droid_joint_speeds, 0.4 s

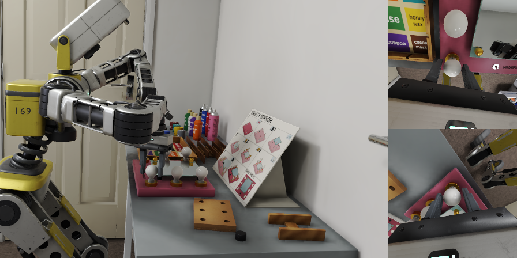R joints 86 52 -86 131 -91 92 -165, 326 -166 74, 0 0 -100, -89 45 0, 48. L joints 119 30 -120 126 -77 65 78, 323 98 75, 0 0 -100, -15 -99 0, 48. Torso joints 310. Base. Camera 205 -1303 430, 21 96 -18, 98 -19 8

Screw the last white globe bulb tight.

[-0.01, 0.00, 0.01, 0.00, 0.00, 0.01, 0.28, 0.68, -0.03, 0.01, 0.03, 0.00, -0.02, 0.03, -0.29, 0.68, 0.000, 0.000, 0.000, 0.000]
